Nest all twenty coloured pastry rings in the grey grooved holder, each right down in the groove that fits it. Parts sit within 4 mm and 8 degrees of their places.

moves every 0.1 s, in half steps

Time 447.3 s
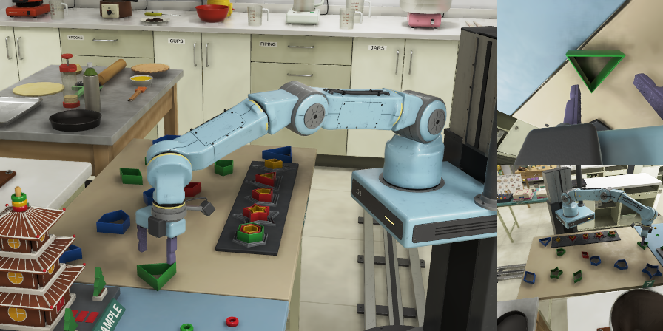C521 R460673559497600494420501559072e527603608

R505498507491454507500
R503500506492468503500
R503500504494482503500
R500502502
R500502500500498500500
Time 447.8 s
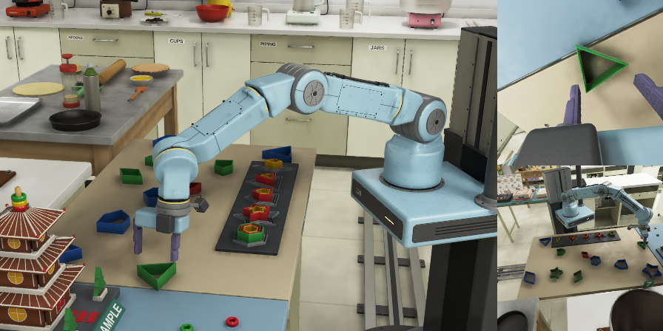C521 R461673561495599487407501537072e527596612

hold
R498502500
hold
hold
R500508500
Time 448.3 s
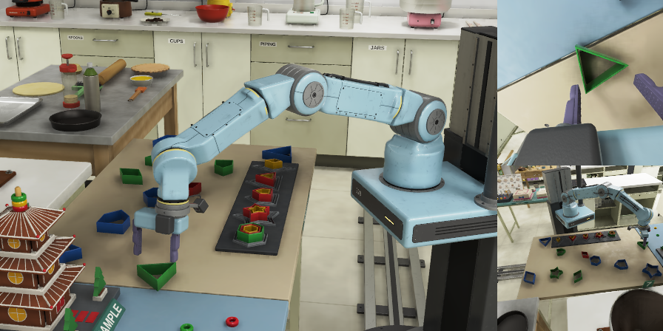C521 R461673561496599487407501536072e526596612

R500516500
R500526500
R500528500
R500528500
R498520498
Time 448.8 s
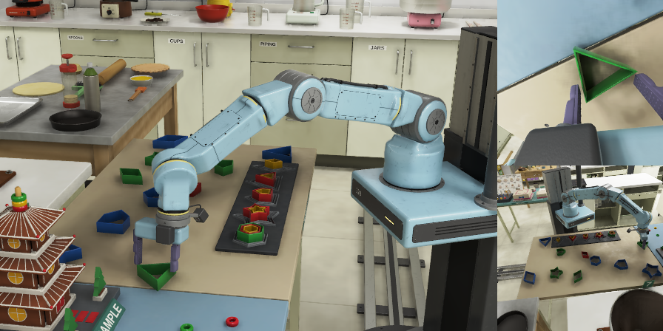C521 R461679561496599487407501536072e525600612

R497512496
R495506493
R492502489
R492502487
R497502490
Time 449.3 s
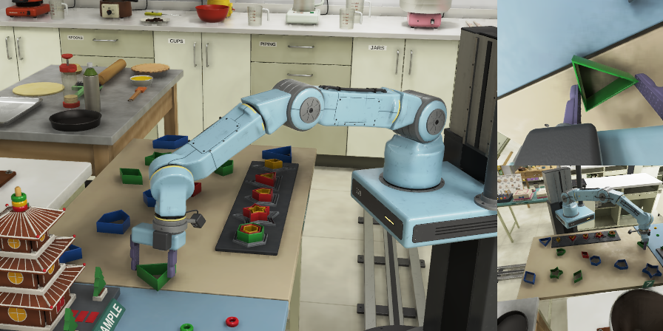C521 R459681558496599487407501536072e525605610

R499500494
hold
hold
hold
R500500500500500500493
hold
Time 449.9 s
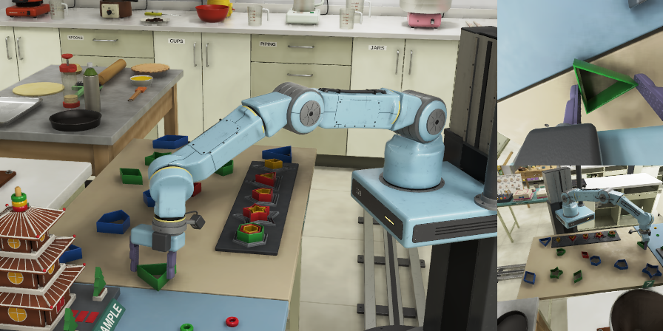C521 R459681558496599487407501536069e525606610

hold
hold
hold
R500500500500500500494
hold
hold
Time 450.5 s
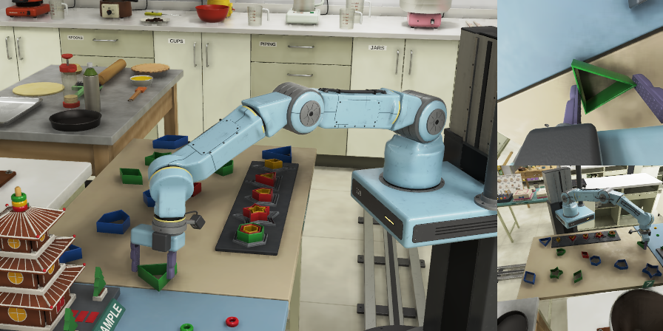C521 R459681558496599487407501536069e525606610

R500490500
R500476500
R500460500
R500454502
R506458513
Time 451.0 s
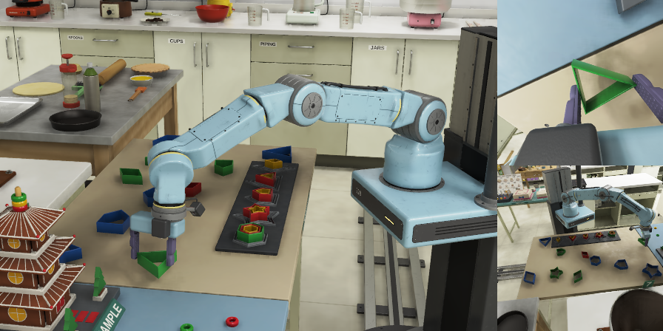C521 R459674558496599487407501536069e525602610

R512464528
R524474549500498500500
R532484566500496500500e520410535
R541490581500496500500e521410543
R545494594500496500500e520412554
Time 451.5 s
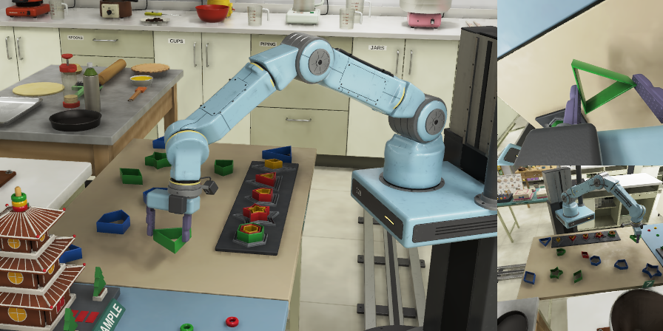C521 R467667575496599487406500534069e530581619

R550498606500494498500e519420562
R555500613500494498500
R560500618502494500500
R558500617502494500500
R558502617500494498500
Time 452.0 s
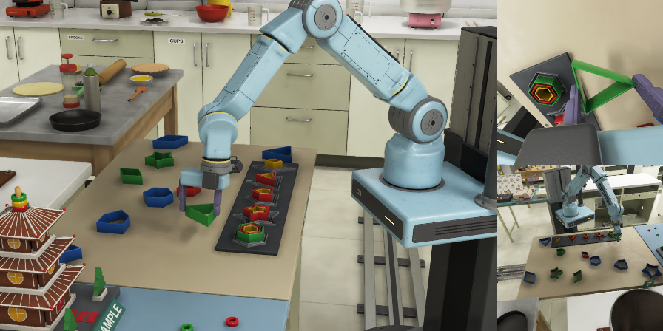C521 R481667603496599487404500530069e535560637

R558502619500494498500
R561500620502494500500
R558500617502494500500
R559500621500494498500
R559500623500494498500
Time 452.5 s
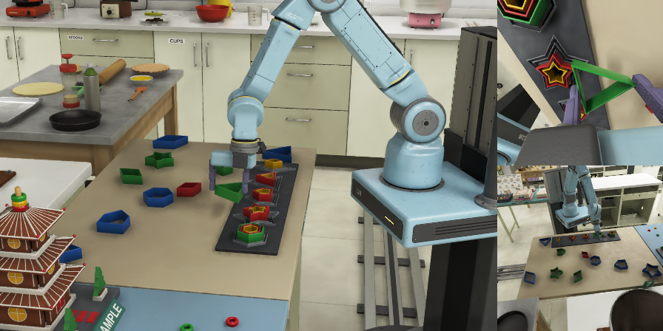C521 R496667635497599486403500524069e541549659

R559500621500494500500
R558500617500494500500
R558502617502494498500
R556502615502494498500
R550504606500494500500
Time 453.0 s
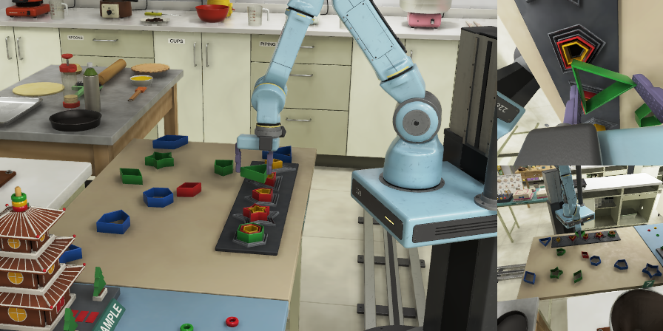C521 R513667670498599487402500518069e549544681

R543508586500496500500
R531512560
R518512536
R509510521500498500500
R503508508
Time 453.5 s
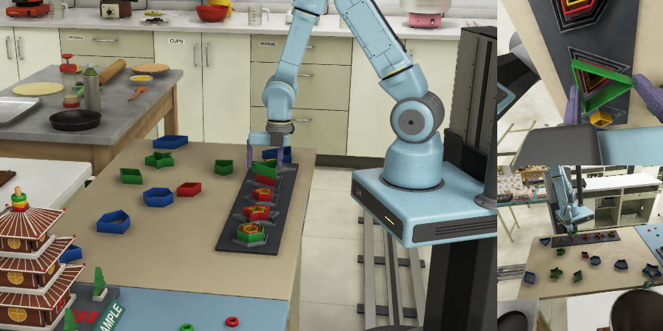C521 R519670682498599486401500516069e552544692

hold
hold
R500500500
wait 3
R500512500
R500524500
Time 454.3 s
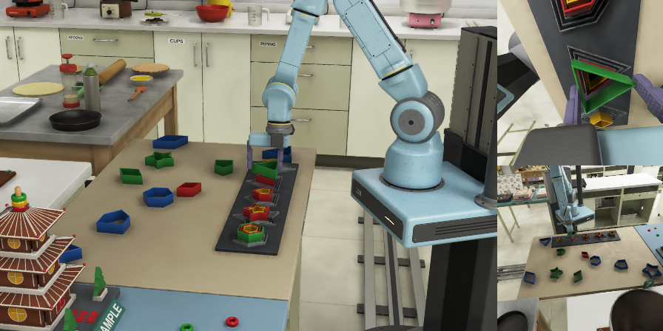C521 R519671682498599486401500516069e551545693

R498530500
R500528500
R500524498
R500518498
R500510500
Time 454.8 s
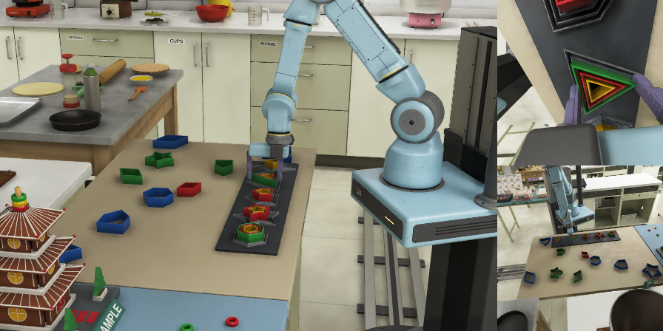C521 R519678682498599486401500516069e545550694

hold
hold
R500502500500502500510
R500500500
R500498500
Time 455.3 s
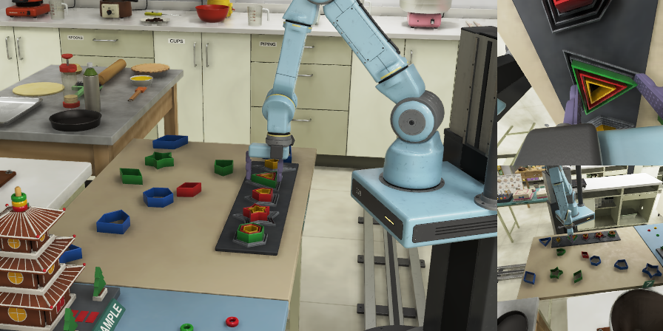C521 R519679682498599486401500517072e545550694

R502492500
R502476500
R500462502
R493464509502498500500
R483478519
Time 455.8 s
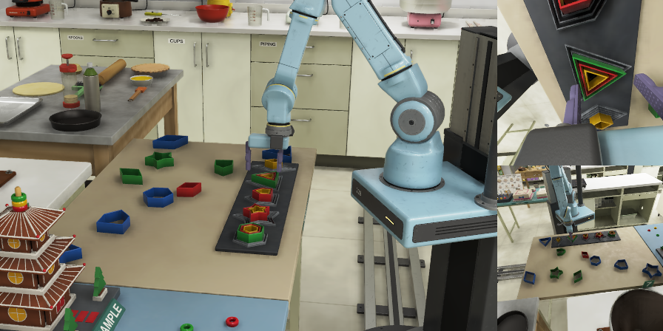C521 R519672683498599487401500516072e551546693

R467488533504496499500
R453492550506494499500e488508500
R439496562508492499500e476518504
R426498574510490499500
R426500576510490499500
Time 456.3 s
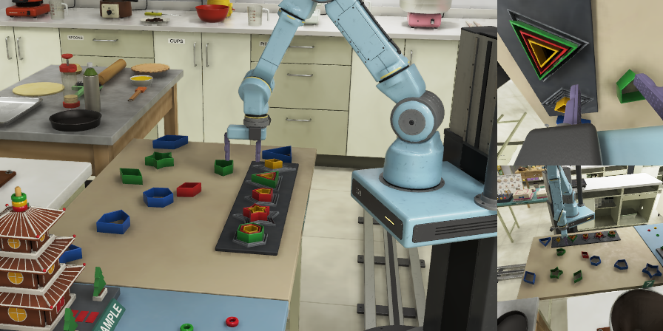C521 R503670699500600494400500509072e547549695

R430502573510490499500
R441506562508492499500
R453510548506494501500
R470512531504496501500
R482510517
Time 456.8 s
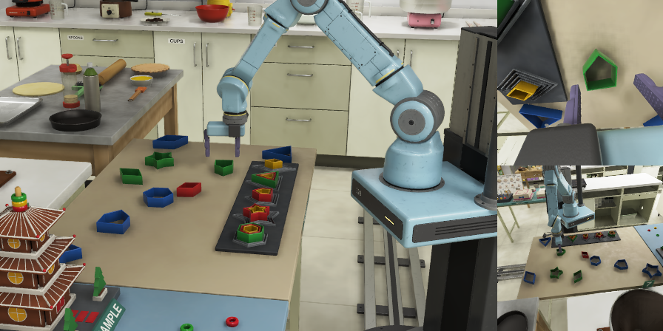C521 R490672712501600499400501503072e539557699

R493508507
R498506502
hold
hold
hold
R500508500502500500488
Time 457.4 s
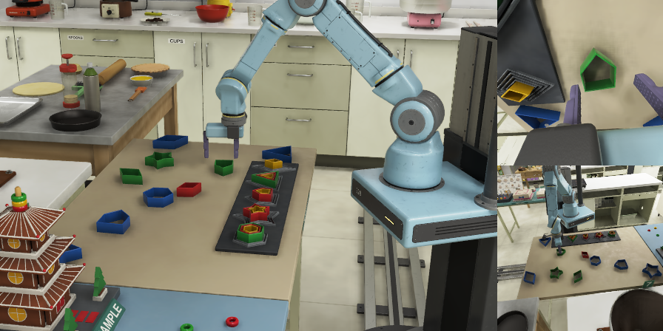C521 R489673713500600499400500503072e538558700

R500520500
R500528498
R500530500
R498526500
R496518501
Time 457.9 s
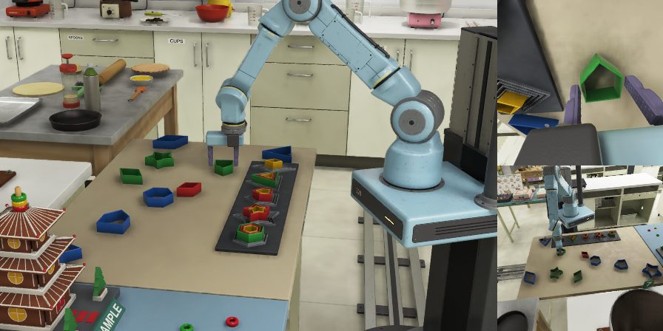C521 R489679713501600500400501503060e535562701

hold
R498502500
R500500500
hold
R500500500500500500488
hold
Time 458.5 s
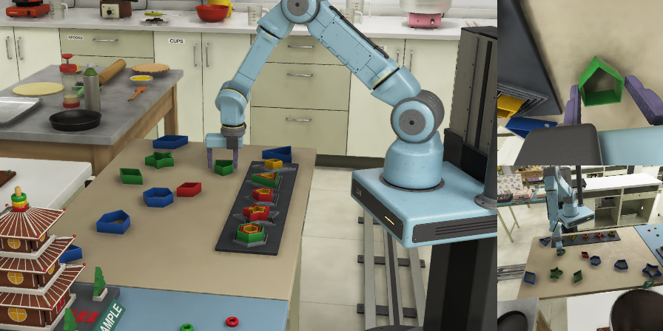C521 R489681713500600500400500503060e534563701

hold
hold
hold
hold
R500486500500500500495
R500472500
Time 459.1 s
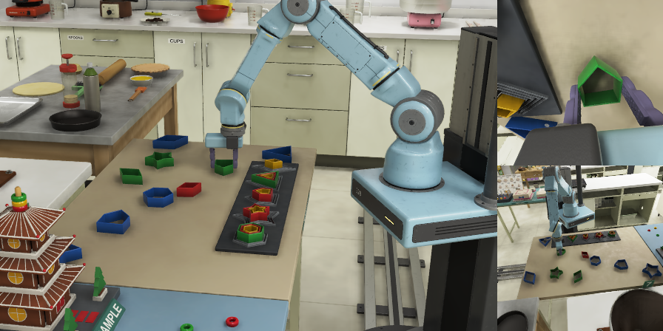C521 R489680713501600500400501503052e535562701

R502456500
R502448498
R504456489500508500500
R506470475500520500500
R513482452500538500500
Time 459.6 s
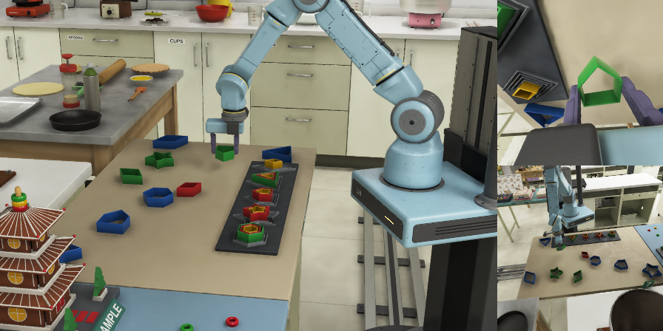C521 R490669710500600500401500510052e540555697

R520488430500554500500
R527494413500566500500
R530496404500572500500
R530498402500576500500
R531500400500578500500
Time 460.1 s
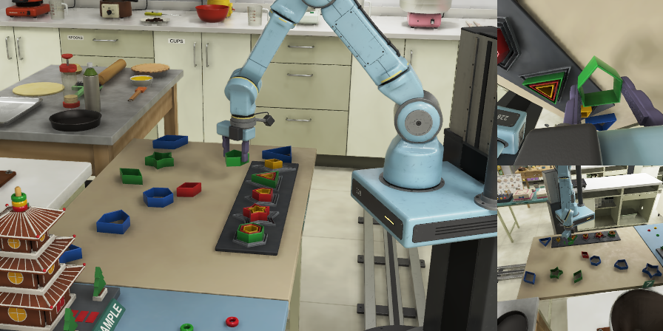C521 R497667687500600500425500566052e542549677

R531500400500576500500
R531500400500576498500
R529502400500576498500e515494409
R530504402500576500500e519498408
R526508415500566500500e517502425
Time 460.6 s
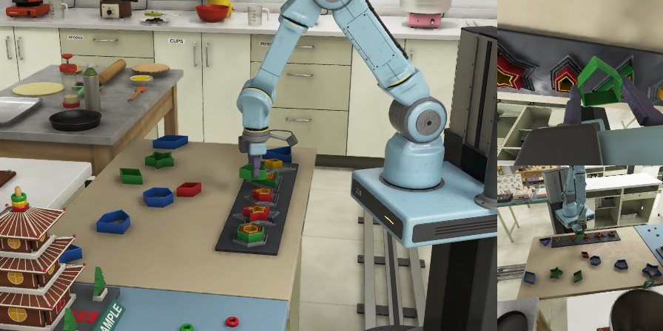C521 R505667660501600500487500599052e546546653

R519510436498550500500e510504446
R514512457498534498500
R508510474500520500500
R502508490500508500500
R499506496
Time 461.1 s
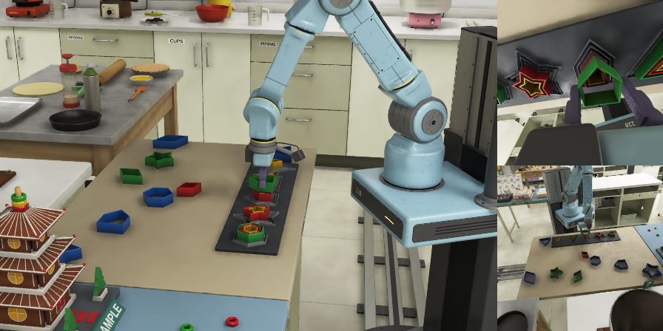C521 R509670650501600499516500599052e548547644

hold
hold
hold
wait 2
R502512502
R502524502500498500500
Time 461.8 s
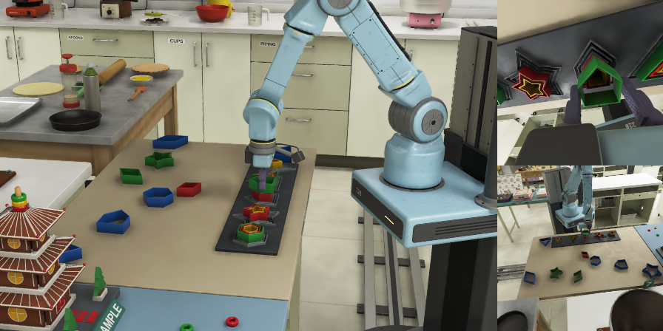C521 R509671650501600499515501599052e546548644

R500530500
R500528498
R500526500
R500520500
hold
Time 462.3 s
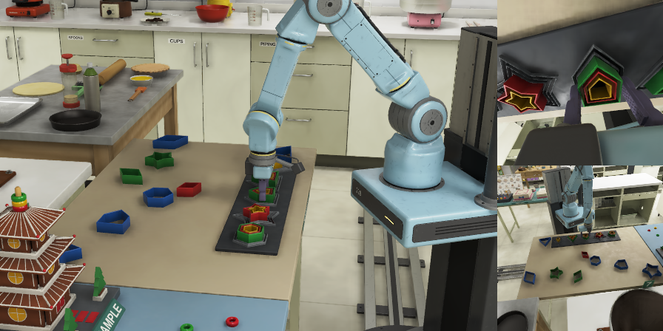C521 R509678650501600499515501599052e541552645

hold
R500502500
hold
R500502500500500500510
R500502500500500500505
R500498500
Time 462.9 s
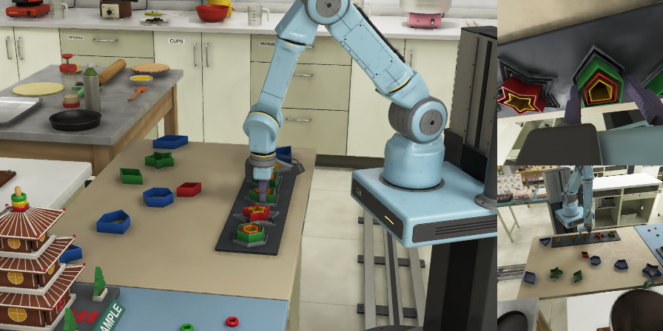C521 R509679650501600499515501599059e540553645

hold
R500492498
R500478498
R498462500
R488466504
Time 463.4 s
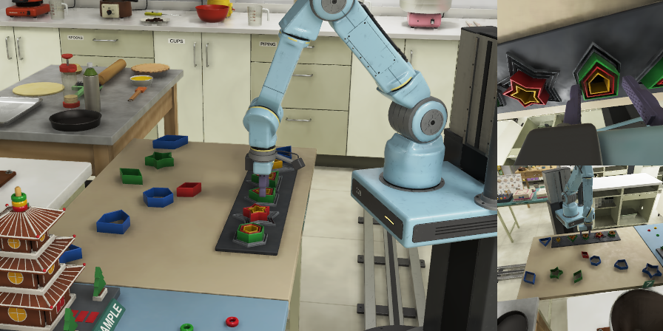C521 R509674650501600499515501599057e544550644

R473478510500498500500
R446488518500496500500
R423492526500494500500
R398496536500492500500
R385498540500492500500
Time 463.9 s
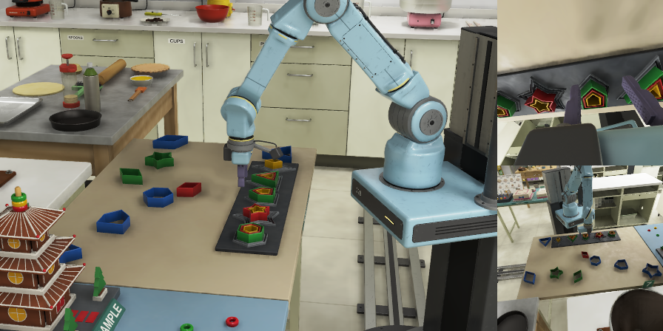C521 R492670655501600499510501599057e539553647

R379500543500492500500
R384502538500492502500
R404506533500494502500
R427510525500496502500
R454512515
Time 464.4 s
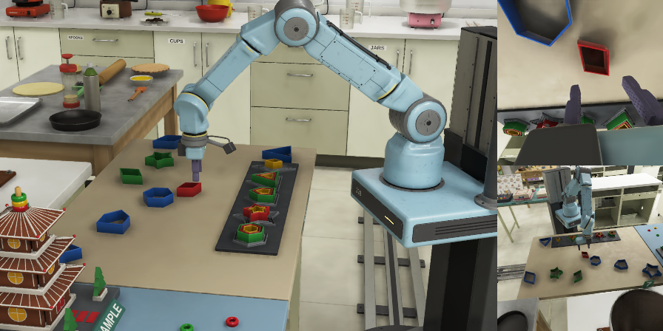C521 R464671665501600499504501600057e525567653

R473512508500498500500
R488508504
R496504501
R500502498
hold
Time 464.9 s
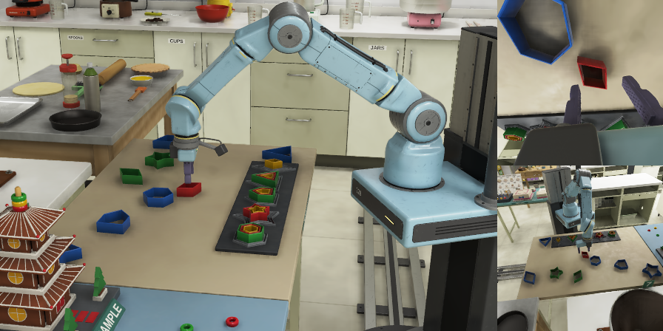C521 R460673666501600499503501600057e522570654

hold
hold
R500508500500500500490
R500520500
R500528500
R500530500
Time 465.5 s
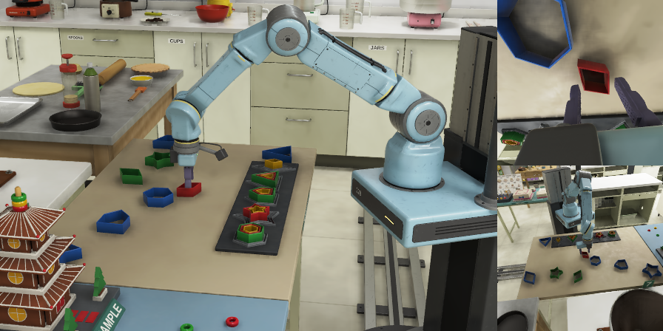C521 R461677666501600499503501600047e521573654

R500524502
R501518504
R501510504
hold
hold
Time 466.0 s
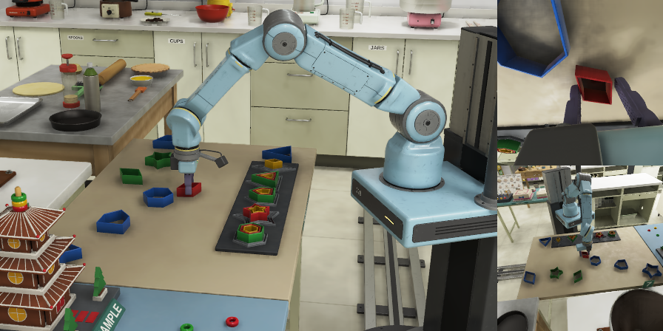C521 R461681666501600499503501600047e519575654

hold
R500500500500500500488
hold
hold
hold
hold
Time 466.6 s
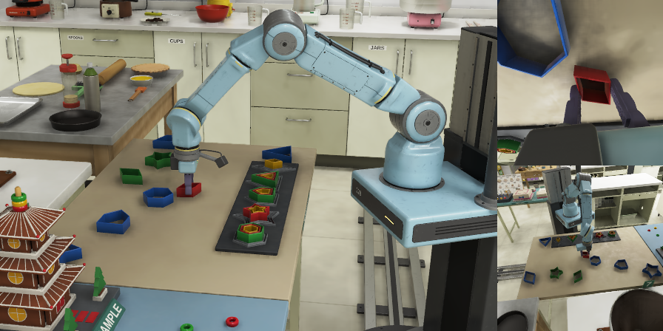C521 R461681666501600499503501600038e520575654

R500500500500500500494
hold
hold
R500488500
R500476500
R500464500
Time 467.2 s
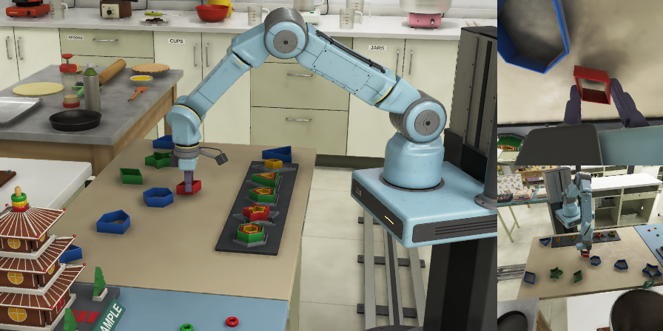C521 R461679666501600499503501600038e520573654

R502456502
R509456507500504500500
R520466515500508500500
R539476529500514500500
R555482544500520500500
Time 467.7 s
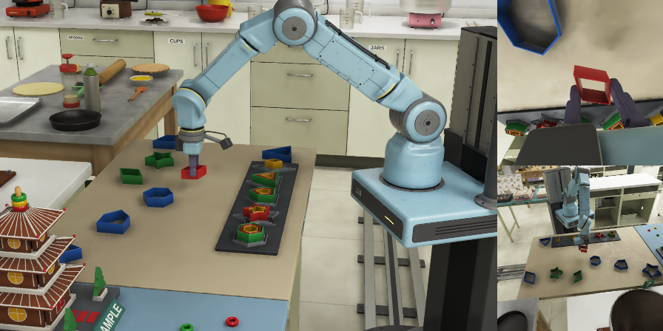C521 R465669669500600499509501600038e526565655

R573490558500526500500e533460515
R585496564500530500500
R587498566500532498500
R590498571500534498500
R587500570500532500500
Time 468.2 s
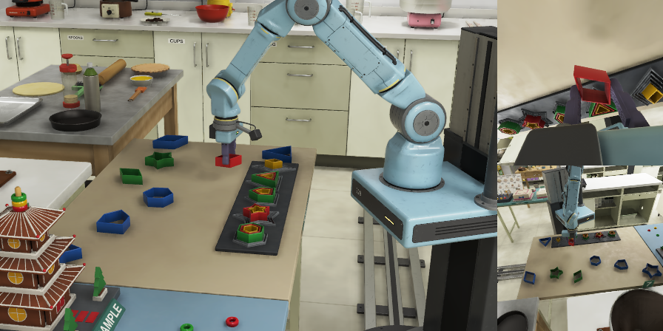C521 R487667687500600499536501593038e535555663

R589500567500532500500
R589502567500532498500
R582504562500530498500
R569506552500526500500
R555510542500520500500
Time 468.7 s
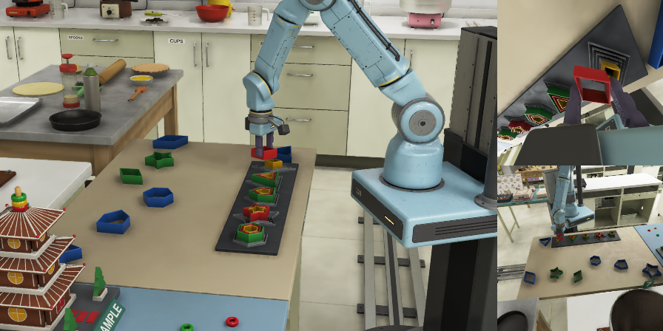C521 R509668704500600499561501579038e542548674

R534512527502512500500
R519510515502508500500
R509508505
R502506502
hold
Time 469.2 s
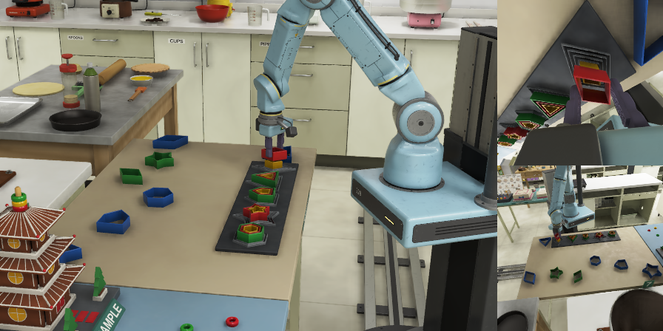C521 R515670708500600500566500575038e542549677

hold
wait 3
R498512500
R498524500500498500500
R500530500
R500530500
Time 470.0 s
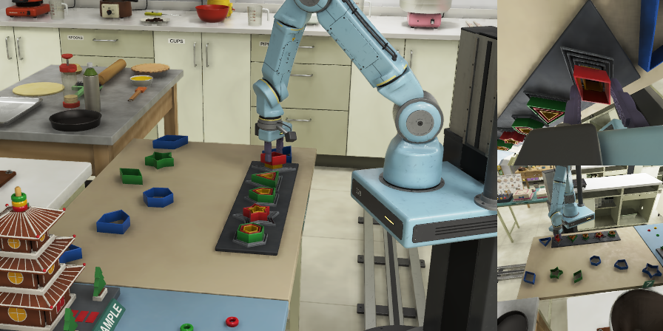C521 R514675708500600500566500575038e539551680

R500524500
R500518500
R500510500
hold
hold
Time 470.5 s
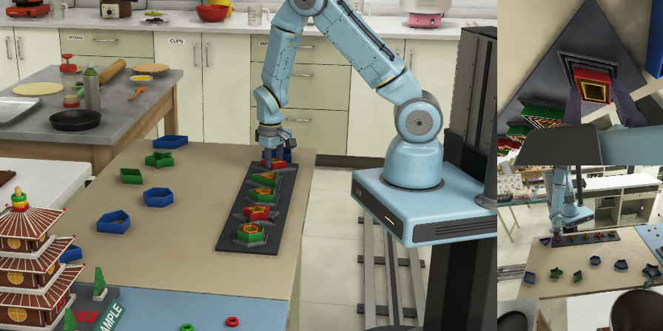C521 R515678708500600500566500575038e537554682

R500502500498500500510
R500500500498500500505
R500498500500500500500
R498492498
R498476498
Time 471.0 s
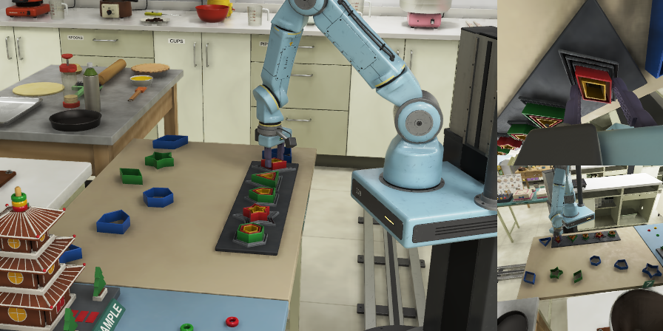C521 R514677708500600499566500575043e538553682

R500462502
R505464509500506500500
R511478519500516500500
R518488536500530500500
R528492550500544500500
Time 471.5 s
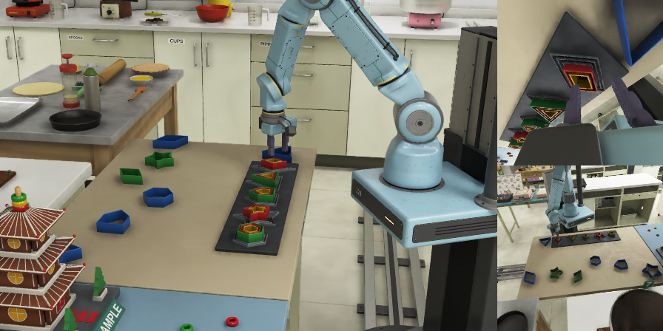C521 R517671712500600499574501567043e542549680

R534496564500554500500e497506519
R537498571500558500500e494510525
R537500573500560500500
R539502573500560500500
R534506562500552500500
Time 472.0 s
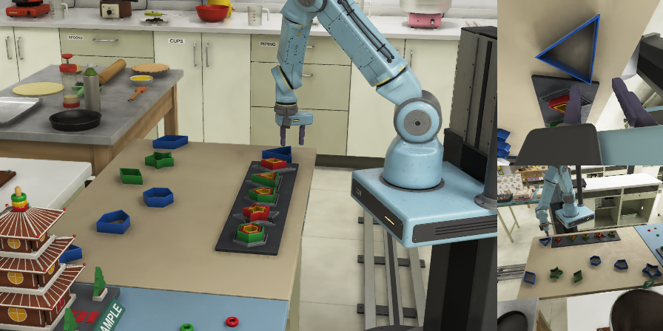C521 R527670733499600499599501514043e541552688

R525510547500540500500
R517510532500528500500
R511510517500516500500
R503508508
R500506502
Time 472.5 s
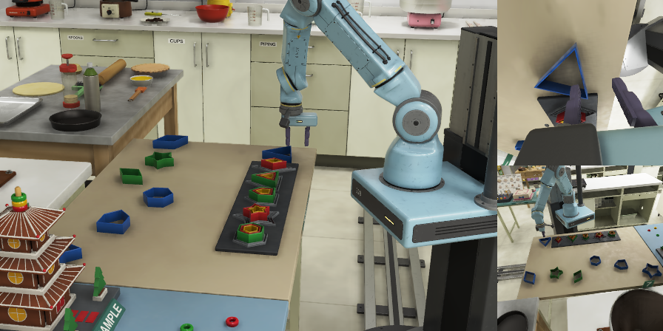C521 R530673739499600499600501496043e539555693

hold
hold
hold
R500508500500500498470
R500514500
R500520500500500500500
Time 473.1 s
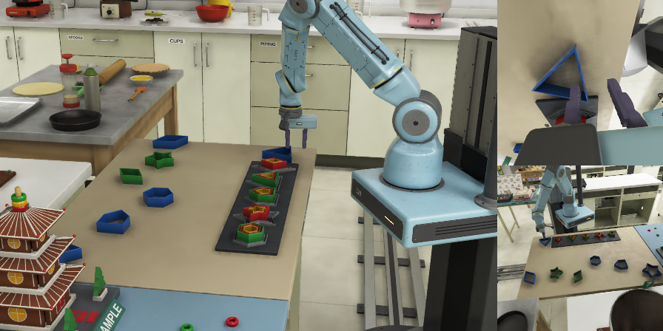C521 R530675739500600499600500496031e538556693

R502520500
R502518500
R504512499
R504506499
hold
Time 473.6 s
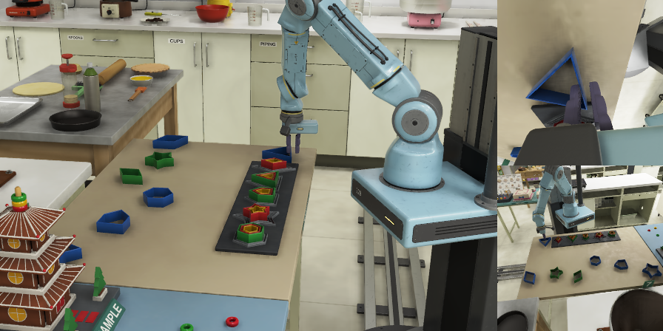C521 R531678739500600499600500496013e537558696

hold
hold
R500500500500500500486
hold
hold
hold
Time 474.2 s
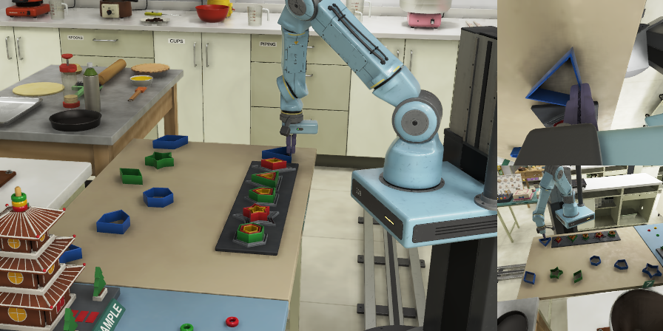C521 R531679739500600499600500496001e537558696

hold
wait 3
R500488500
R500472500
R500454500
R500448498
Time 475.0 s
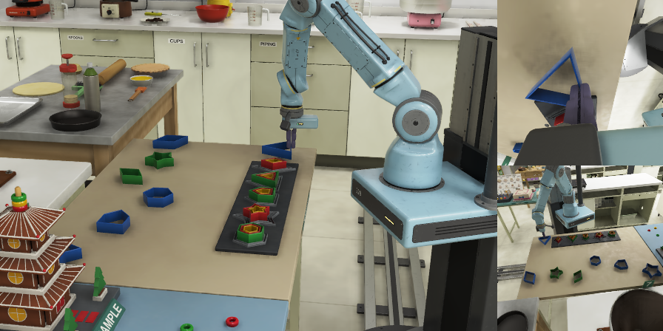C521 R531673739500600499600500496001e539555693

R498456488
R494470475500502500500
R489482453500504500500
R485490429500504500500
R482494408500506500500
